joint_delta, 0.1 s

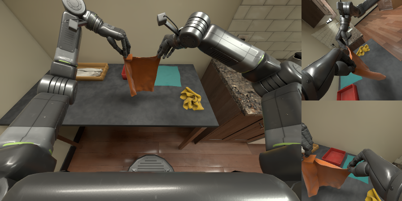R joints 88 34 -71 102 55 -70 80, 562 -44 322, 17 43 -89, 98 -8 15, 0, tips 14 42 125, 22 48 125, 8 50 125, -13 47 122, -28 49 109. L joints 75 20 -26 63 90 -104 -51, 544 128 333, 0 -24 -97, 1 97 -24, 0, tips 12 -45 124, 22 -50 125, 2 -52 126, -13 -47 121, -28 -48 109. Torso joints 367. Base. Head 0 53. Camera 70 0 591, 60 0 -80, 0 -100 0

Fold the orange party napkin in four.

R500500500500500499500501t506536481i497481490m497489494r500501500l501500501 Lt508467482i497521489m502512493r500500500l500500500 B500500500
